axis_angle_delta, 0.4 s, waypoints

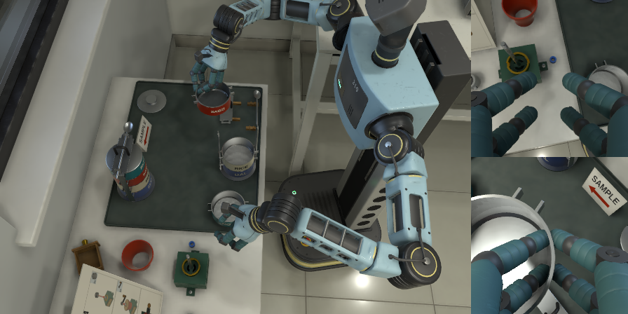R 523 -135 227, 43 38 -82, 65 -76 -1, 0, tips 18 -6 130, 19 6 131, -19 7 130, -19 -6 130. L 511 327 235, 52 -23 -82, -40 -92 0, 21, tips 18 19 131, 19 -19 131, -19 -19 131, -19 19 131. Base. Camera 548 710 1260, -8 -50 -87, -99 15 0

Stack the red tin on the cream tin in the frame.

right position: -4.4 8.4 5.0; rotation: 0.53 0.32 -0.79 0.6; thumb: 0.0 2.5 -1.7; index: 0.0 -3.9 -3.4; middle: 0.0 -3.9 -3.1; ring: 0.0 3.7 -3.1
left position: 0.0 0.1 0.0; rotation: -0.89 -0.34 -0.30 0.1; index: 0.0 0.0 0.0; middle: 0.0 0.0 0.0; ring: 0.0 0.0 0.0
base: 0.0 0.0 0.0
